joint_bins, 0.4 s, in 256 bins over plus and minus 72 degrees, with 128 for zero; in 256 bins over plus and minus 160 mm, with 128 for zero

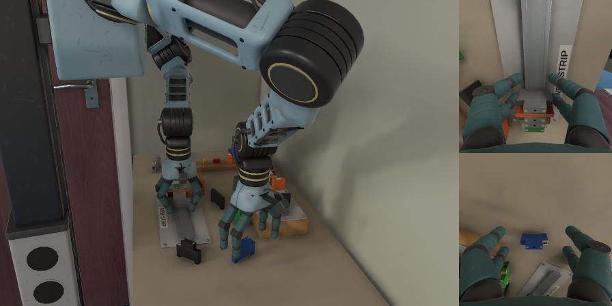R joints 73 52 -126 119 -130 55 64, 291 -204 63, 0 0 -100, -94 -33 0, 91, tips 19 -53 131, 19 54 131, -19 54 131, -19 -54 131. L joints 47 21 -113 109 -144 75 -84, 202 34 30, 1 2 -100, -99 14 -1, 38, tips 19 27 131, 19 -27 131, -19 -34 131, -19 33 131. Torso joints 858. Base. Camera -5 -832 542, 34 86 -39, 94 -35 3

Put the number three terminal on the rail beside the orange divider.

128 128 128 128 127 128 128 207 128 128 128 128 128 128 128 128 128 128 128 128 129 129 128 132 129 130 129 87 128 128 128 128 128 128 128 128 128 128 128 128 128 128 128 128
